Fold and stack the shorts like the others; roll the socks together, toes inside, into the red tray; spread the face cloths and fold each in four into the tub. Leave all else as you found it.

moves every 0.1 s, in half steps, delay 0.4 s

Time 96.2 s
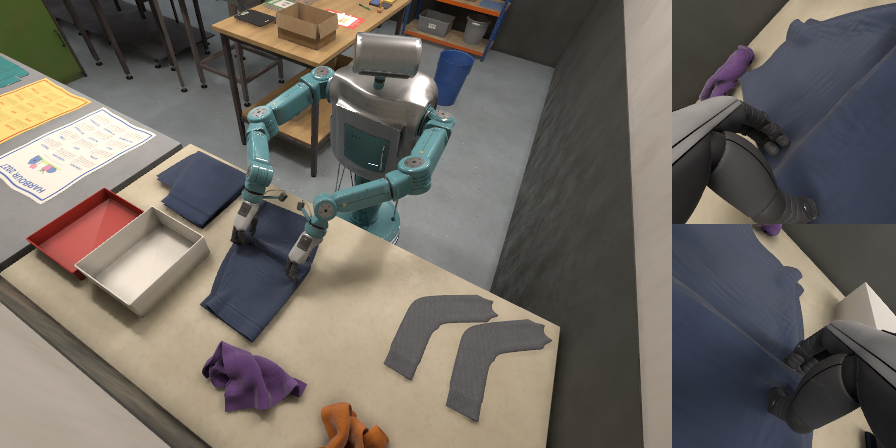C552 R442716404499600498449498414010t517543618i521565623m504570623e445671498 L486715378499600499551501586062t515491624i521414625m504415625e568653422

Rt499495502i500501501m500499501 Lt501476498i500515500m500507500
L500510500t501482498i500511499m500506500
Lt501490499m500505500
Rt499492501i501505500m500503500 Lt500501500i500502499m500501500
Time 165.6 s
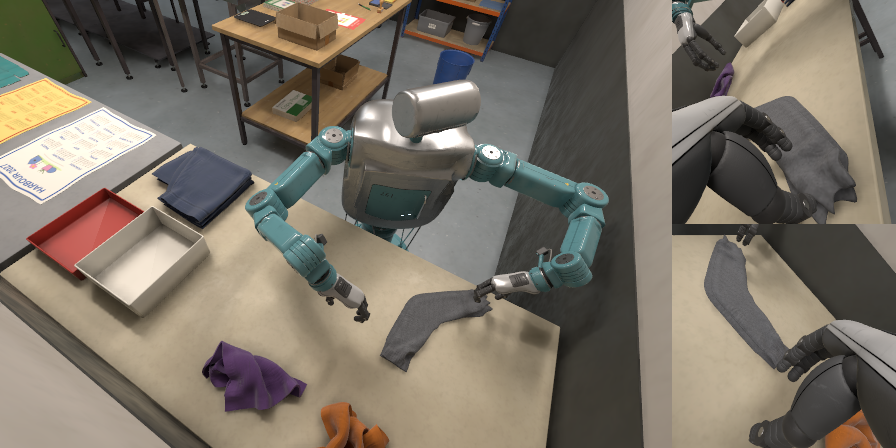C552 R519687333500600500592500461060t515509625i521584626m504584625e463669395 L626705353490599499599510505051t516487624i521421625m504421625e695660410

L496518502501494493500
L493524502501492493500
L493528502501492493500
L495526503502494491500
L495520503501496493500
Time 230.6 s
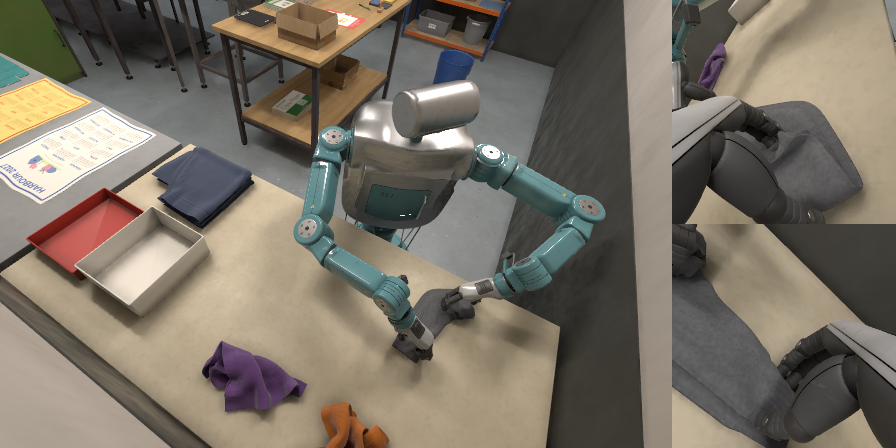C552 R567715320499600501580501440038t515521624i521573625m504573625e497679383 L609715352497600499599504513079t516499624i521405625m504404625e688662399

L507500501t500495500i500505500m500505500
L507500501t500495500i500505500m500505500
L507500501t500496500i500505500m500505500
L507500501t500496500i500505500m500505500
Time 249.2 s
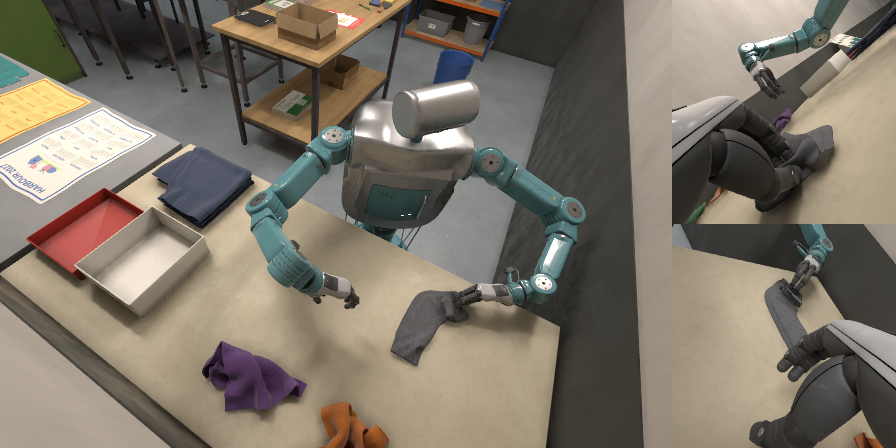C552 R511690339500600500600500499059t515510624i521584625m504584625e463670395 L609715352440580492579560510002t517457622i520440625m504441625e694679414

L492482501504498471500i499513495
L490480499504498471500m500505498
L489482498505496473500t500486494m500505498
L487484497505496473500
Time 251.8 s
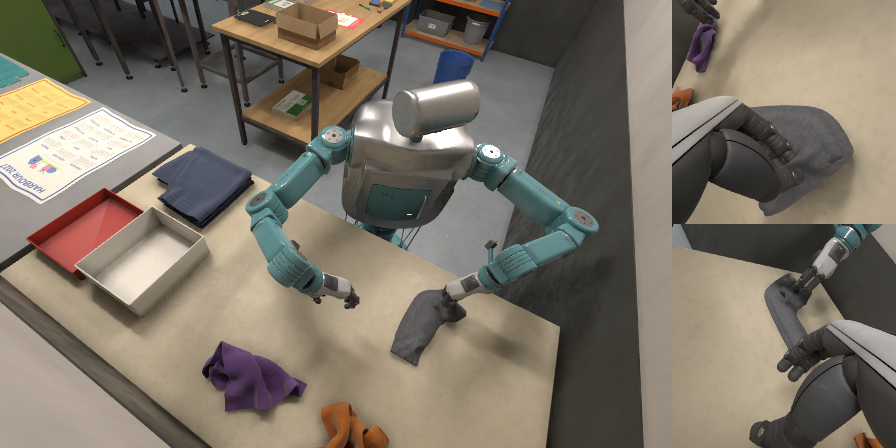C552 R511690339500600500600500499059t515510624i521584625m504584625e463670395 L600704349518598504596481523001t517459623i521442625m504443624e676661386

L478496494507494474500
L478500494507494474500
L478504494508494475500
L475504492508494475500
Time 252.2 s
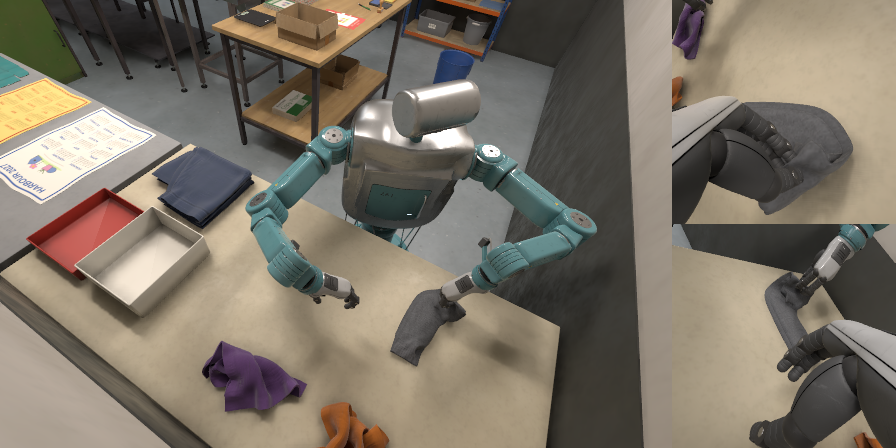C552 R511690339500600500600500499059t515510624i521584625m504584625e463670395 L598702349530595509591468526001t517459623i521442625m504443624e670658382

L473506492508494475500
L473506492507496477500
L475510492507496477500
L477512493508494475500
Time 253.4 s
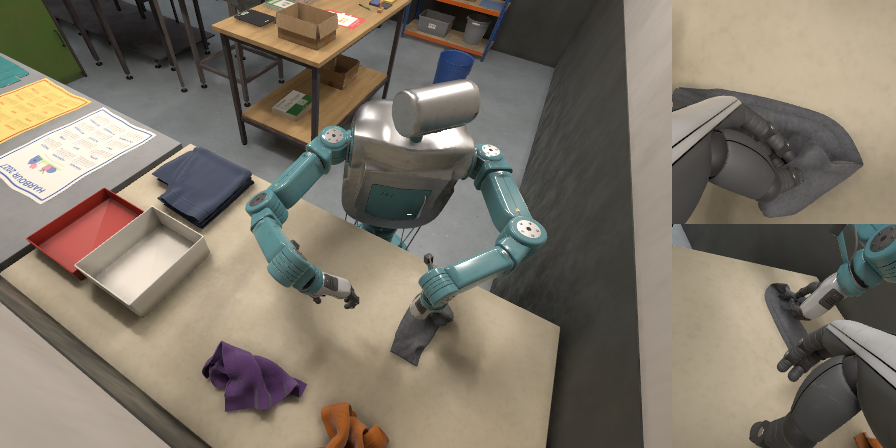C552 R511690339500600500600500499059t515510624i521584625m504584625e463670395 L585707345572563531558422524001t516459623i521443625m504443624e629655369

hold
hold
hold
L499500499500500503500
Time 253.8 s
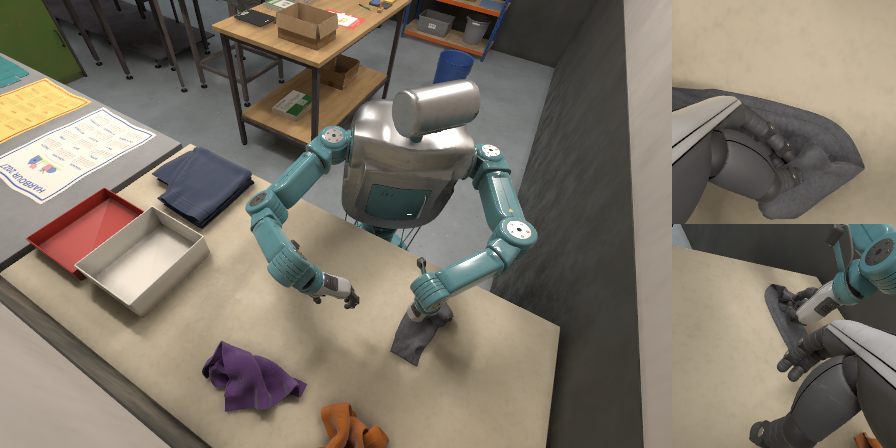C552 R511690339500600500600500499059t515510624i521584625m504584625e463670395 L585708345574559532554419523001t516459623i521443625m504443624e623656369

L496502499498500506500t501487495i500510497m500503499
L496502499496500507500t500488496i500509497e511494499
L496500499495500509500t500492497i500507498m500502499
L496500499496500510500t499500499i499501499m500499500
L496500499495498512500t499508501i499495501m500495501
L494500498495498512500t499507501i500496501m500497501
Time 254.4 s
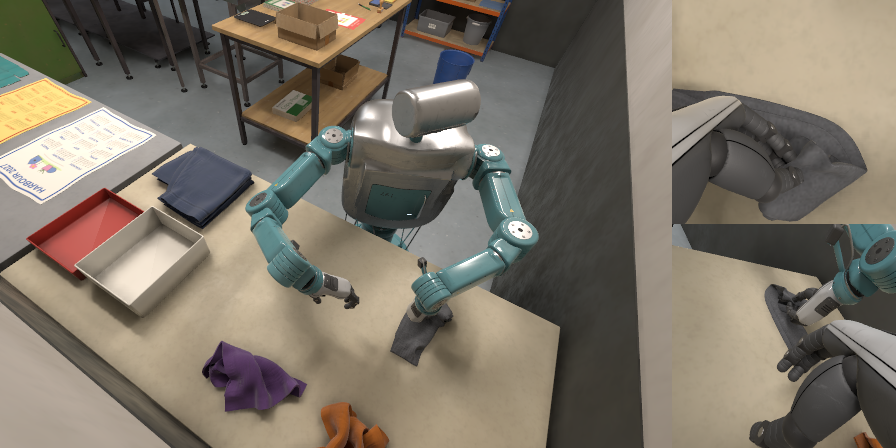C552 R511690339500600500600500499059t515510624i521584625m504584625e463670395 L584709345572561531557421524001t516460623i521443625m504443624e624656369

L494500498495500512500t499511501i500492501m500493501
L496500499495500512500t499505500i500497500m500497500
L496498499495500512500t500506500i500494500m500494500
L497498497494500516500t500501500i500499500m500499500
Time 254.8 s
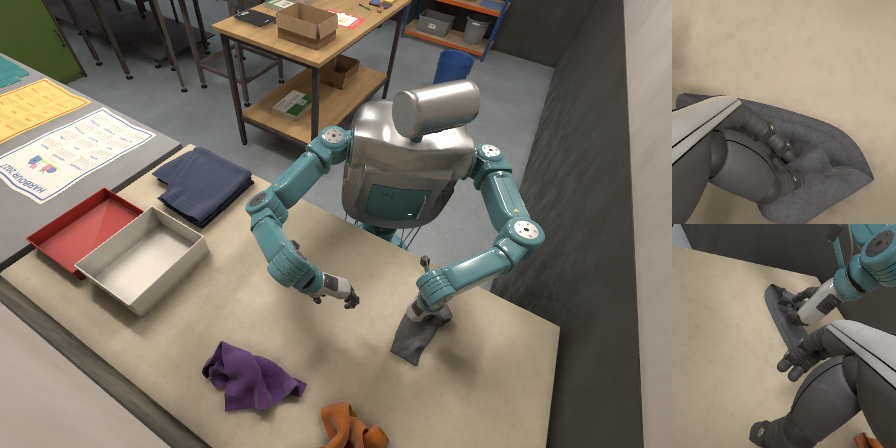C552 R511690339500600500600500499059t515510624i521584625m504584625e463670395 L583709344567568529562427527008t516464624i521441625m504440625e628655369

L496496499491502519500t500505500i500494500m500494500
L496496499490502523500t500502500i500498500m500498500
L496494499490500526500t500507500i500494500m500493500
L497492497490500526500t500502500i500499500m500499500
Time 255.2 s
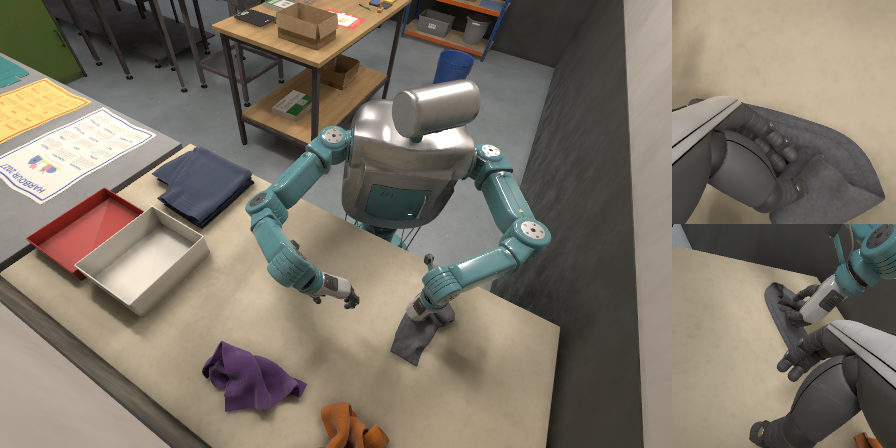C552 R511690339500600500600500499059t515510624i521584625m504584625e463670395 L581709344561575527568433530021t515471624i521435626m504435625e632655369

L497490497489500525500t500507500i500494500m500494500
L497490500489502525500t500502500i500498500m500499500
L499490501489502525500t500507500i500493500m500493500e543504512
L500490500490500526500t500501500i500499500m500498500
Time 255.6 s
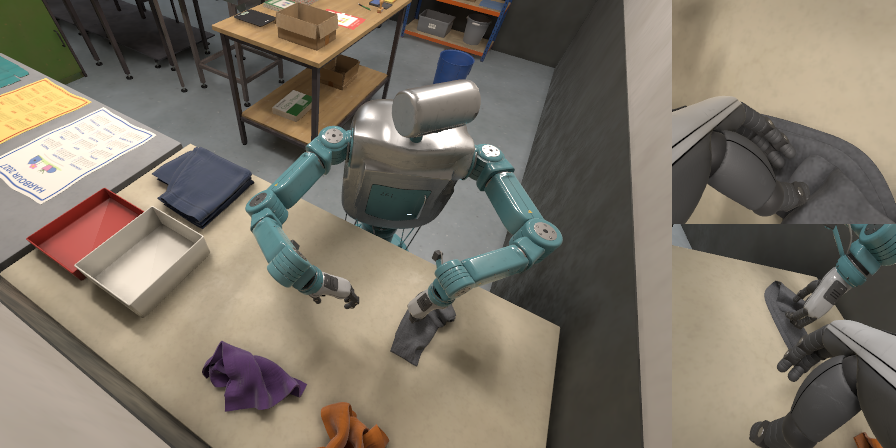C552 R511690339500600500600500499059t515510624i521584625m504584625e463670395 L580708343547586520579449534030t515476624i521430626m504430625e640657370

L504490501490502526500t500505500i500495500m500494500
L509490502490504529500t500502500i500499500m500499500
L513490506489504530500t500504500i500496500m500497500
L518488510489504533500t501502500i500499500
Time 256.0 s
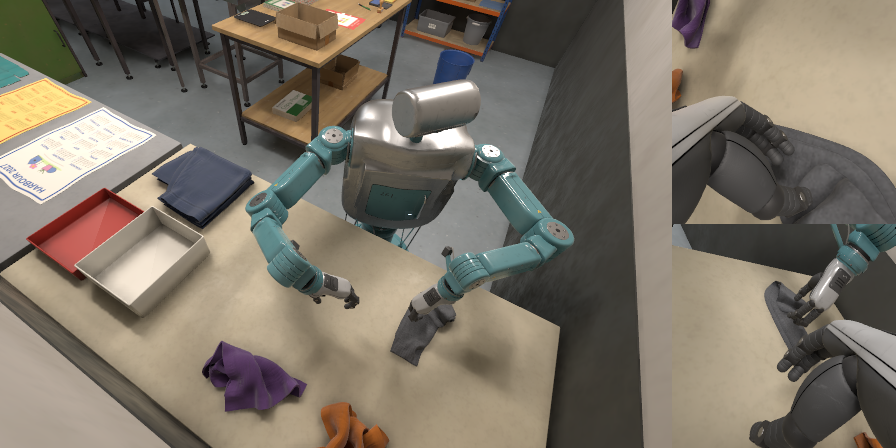C552 R511690339500600500600500499059t515510624i521584625m504584625e463670395 L579706343531594512587467536040t515481624i521425626m504426625e650658372

L523488513489504533500t501503500i500497500m500498500
L528486514488506532500m500498500
L531484517488506532500
L532486515489504530500t500501500
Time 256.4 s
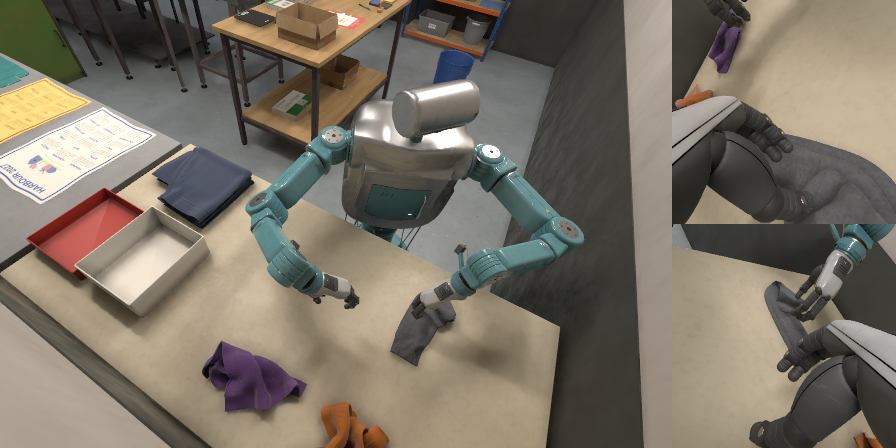C552 R511690339500600500600500499059t515510624i521584625m504584625e463670395 L580704343510599504593489536046t515484624i521422626m504422625e661662377

L531488514492504527500
L526490513494504522500
L518492510495502514500
L510496506498502509500
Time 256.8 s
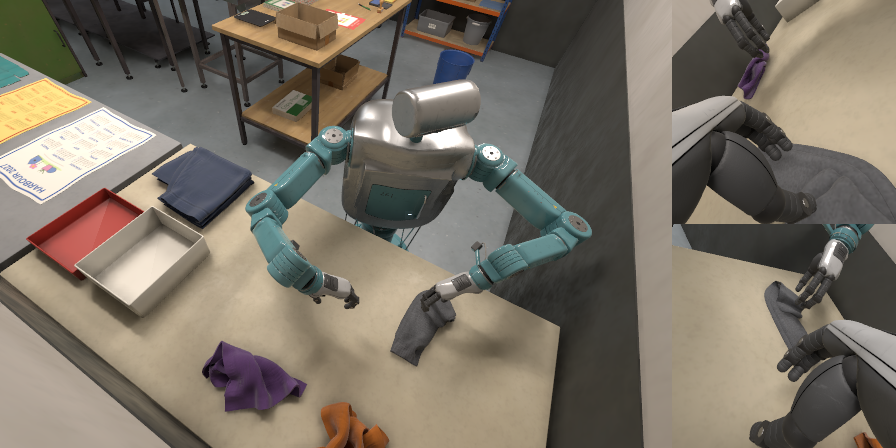C552 R511690339500600500600500499059t515510624i521584625m504584625e463670395 L585701346486599495594515532051t515486624i521420626m504420626e676667387

L506498502499502504500
hold
L500500500
hold
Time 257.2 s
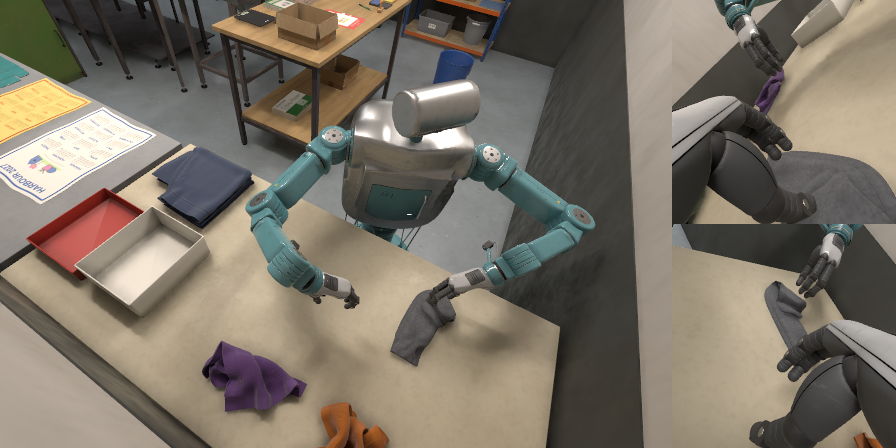C552 R511690339500600500600500499059t515510624i521584625m504584625e463670395 L589699348472595491591530529051t515486624i521420626m504420626e684669396

hold
L504502501499500501500
L510504504499500504500t500501500i500499500m500499500
L519506509498502509500
L526510510497504513500t500502500i500498500m500498500
L530514511497504516500
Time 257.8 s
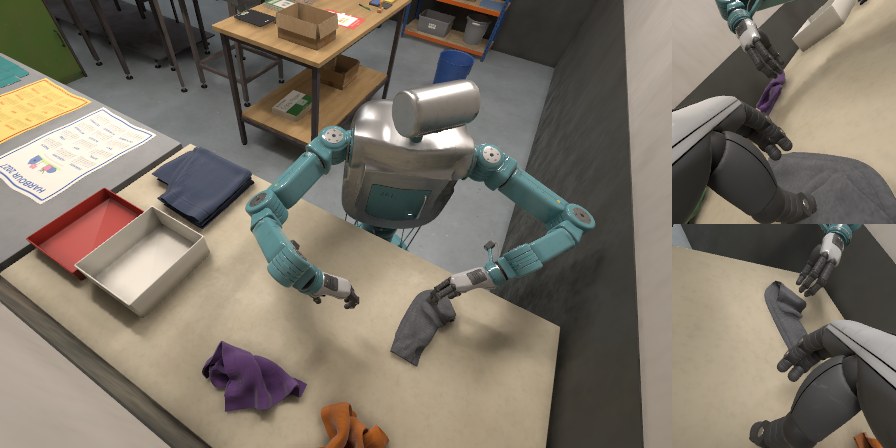C552 R511690339500600500600500499059t515510624i521584625m504584625e463670395 L590699349471595491591531528051t515486624i521420626m504420626e685670397

L533518511495504517500
L525524508494504519500t500501500
L516528503494504519500
L507530501495502514500e504518517
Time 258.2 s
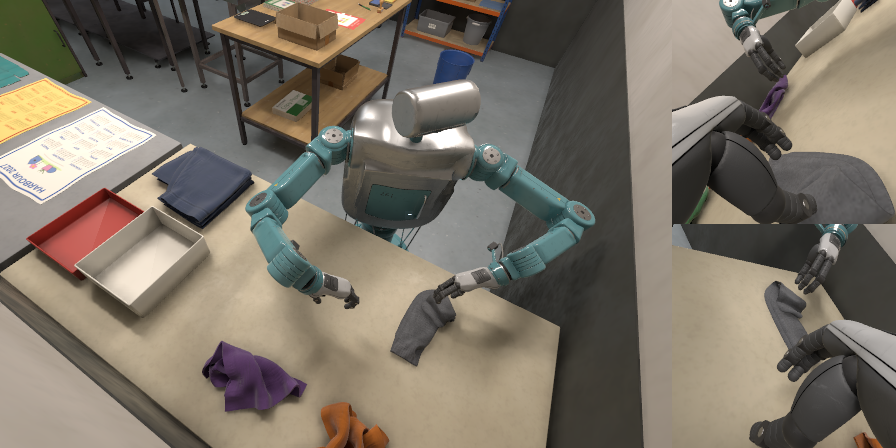C552 R511690339500600500600500499059t515510624i521584625m504584625e463670395 L593700350465593489589537526053t515487624i521419626m504419625e689671402

L503530500498500509500e501512508
L500528500499500507500e499512504
L497526500
L493520499499500504500
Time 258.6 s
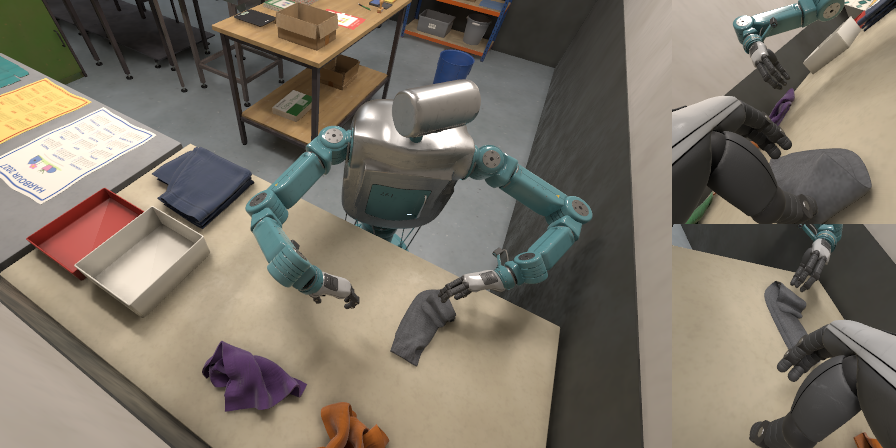C552 R511690339500600500600500499059t515510624i521584625m504584625e463670395 L598705352451586487583551522055t515488624i521418626m504418625e693675411

L487510497t500499500
L484504497
L484502497500502500500
L489502498
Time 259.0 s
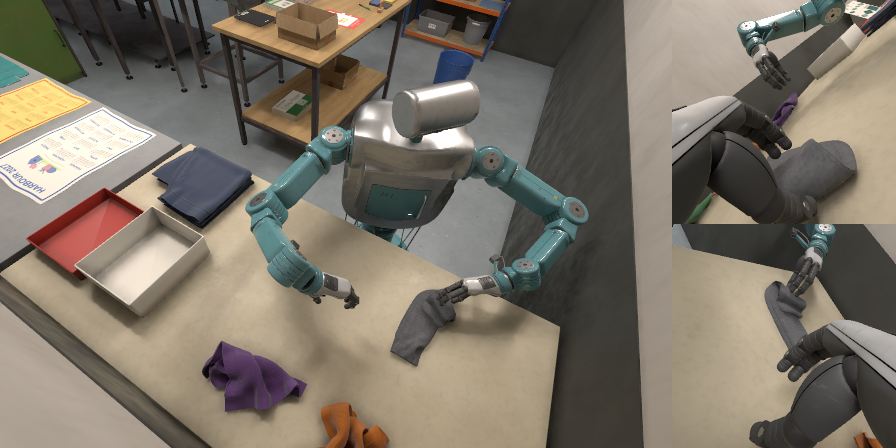C552 R511690339500600500600500499059t515510624i521584625m504584625e463670395 L598711351447584486581555521055t515488624i521418626m504418625e693678411

L493502499t500499500i500503500m500503500
L496504499t500496500m500502500
Lt500490499i500507499m501504499
L500504500t501483498i500510499m501506499
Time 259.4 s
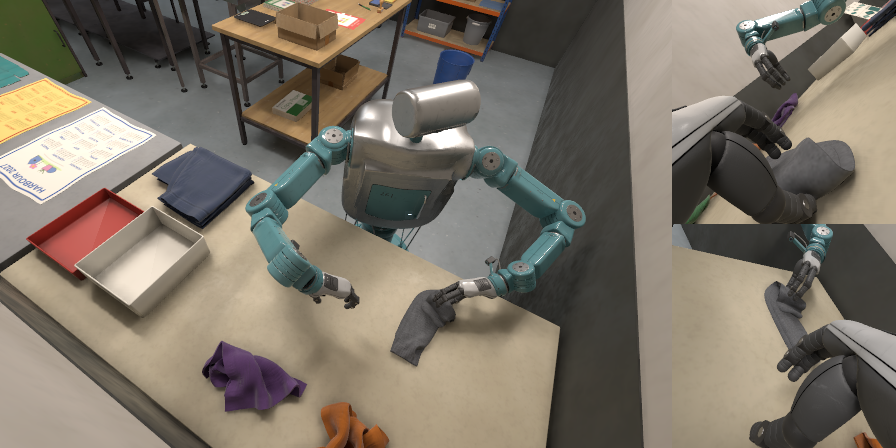C552 R511690339500600500600500499059t515510624i521584625m504584625e463670395 L595711351446583486581556521053t515487624i521418626m504418625e691679409

L500504500t501480497i500513498m500508499
Lt501484497i500511498m500508499
L499502499t501488497i499510498m500508499
L500502500t500494499m500506499
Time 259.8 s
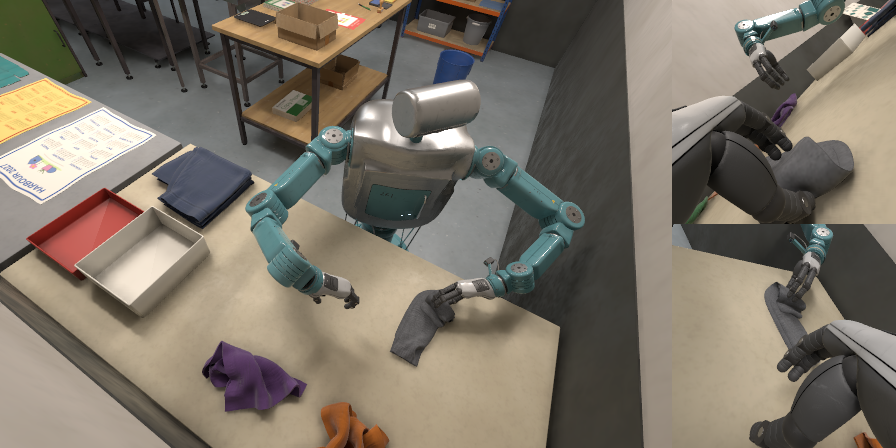C552 R511690339500600500600500499059t515510624i521584625m504584625e463670395 L594712351446583486581555521047t515483624i521422626m504420625e691679409

L500504500i500505500m500505500
L500504500t500499500i500503500
Lt500497500i500504500m500504500
L500504500i500504499
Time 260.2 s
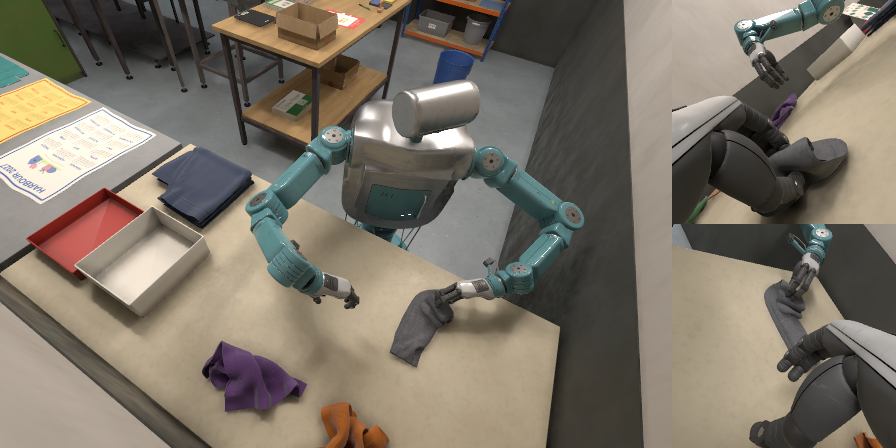C552 R511690339500600500600500499059t515510624i521584625m504584625e463670395 L594712350446583486581556521014t517463621i521436623m504431624e691680409

Lt500495499i500505499m500504500
L500504500t500491497i500507498m500505499
Lt501490497i500508498
L499504499t501489497i500508498m500505499
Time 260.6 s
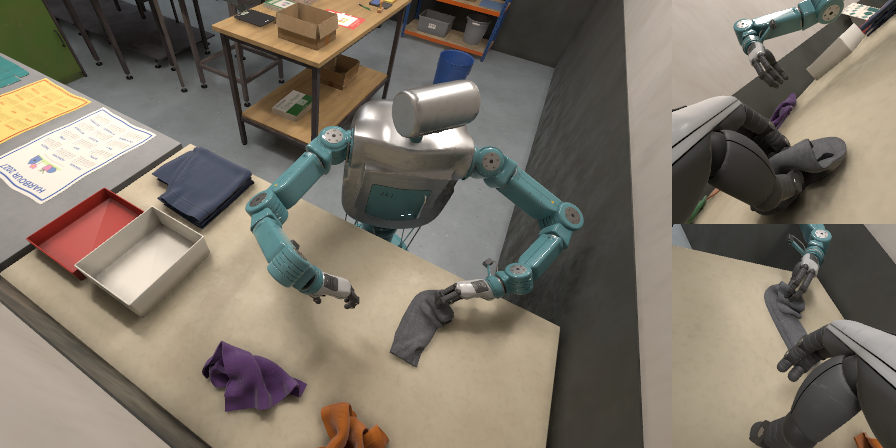C552 R511690339500600500600500499059t515510624i521584625m504584625e463670395 L594713350446583486581556521012t516463621i521438624m504434624e691680409

L499504499i500509498
L499504501t500489496i499510497m500505499
L500504500t500488496
L500504500t500487495i499511496m500506498
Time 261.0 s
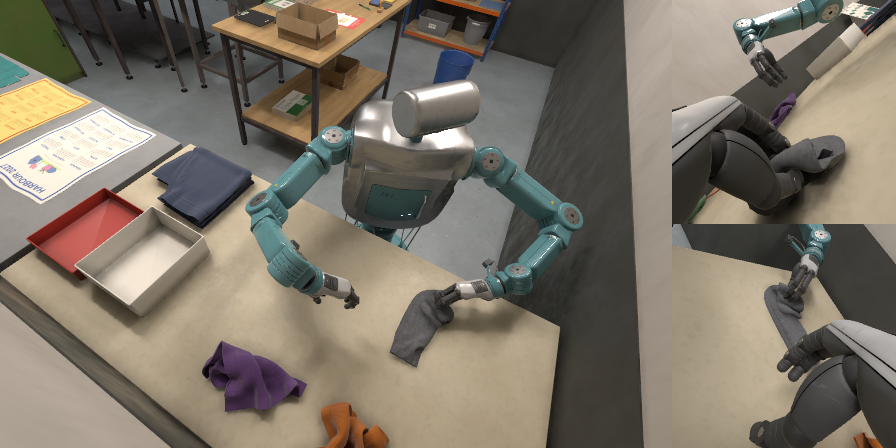C552 R511690339500600500600500499059t515510624i521584625m504584625e463670395 L594714351446583486580556521008t516462622i521439624m504437624e690681409

L500504500
L500506500
hold
hold
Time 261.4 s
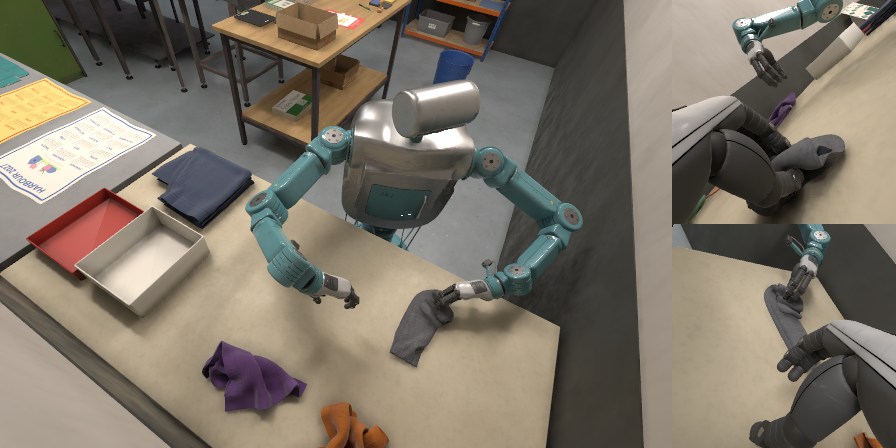C552 R511690339500600500600500499059t515510624i521584625m504584625e463670395 L594714350446583486580556521007t517461622i521439625m504439625e690681409

hold
hold
hold
hold
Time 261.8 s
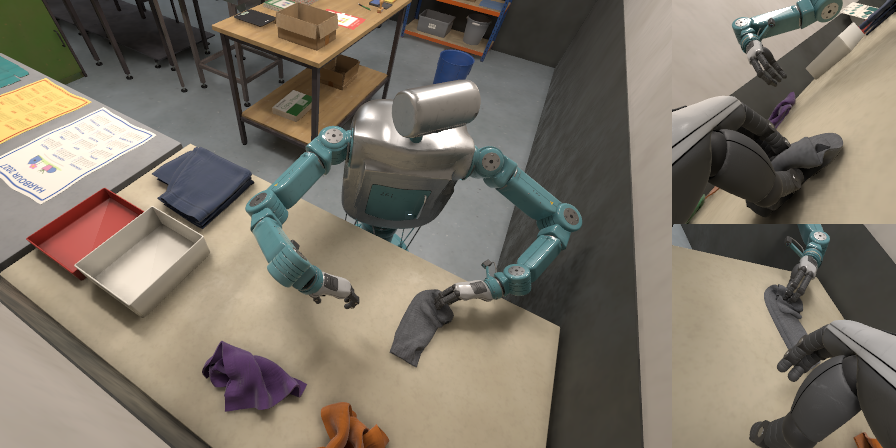C552 R511690339500600500600500499059t515510624i521584625m504584625e463670395 L594715350446583486580556521007t516461622i521439625m504439624e690681409

L500502500501498499500
L499498499502498494500
L497492500505496486500
L497486500507494480500
L496480499507492477500
L496478499508492473500
L494478498510490471500
L494480498511490472500
